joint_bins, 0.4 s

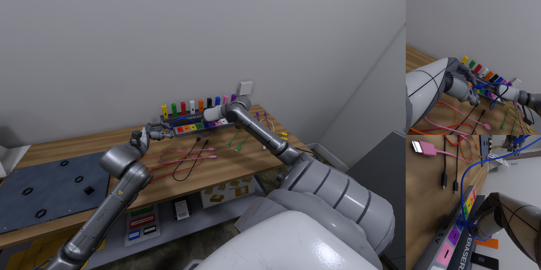R joints 1 51 9 116 63 -56 -67, 606 -498 64, 68 -29 -68, 41 91 2, 2, tips 16 38 134, 17 64 136, 7 48 67, -11 47 60. L joints 41 8 -54 108 15 -47 104, 549 -255 159, -14 -93 -34, -99 15 0, 0, tips 18 -41 122, 24 -61 124, 7 -49 68, -11 -47 60. Torso joints 649. Base. Head -40 42. Camera 117 -56 554, 56 -48 -67, -65 -76 0

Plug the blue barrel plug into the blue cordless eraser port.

129 127 124 127 121 127 130 0 129 128 128 128 128 128 128 128 128 128 128 128 128 128 128 127 128 128 128 0 128 128 128 128 128 128 128 128 128 128 128 128 128 128 128 128 128 128
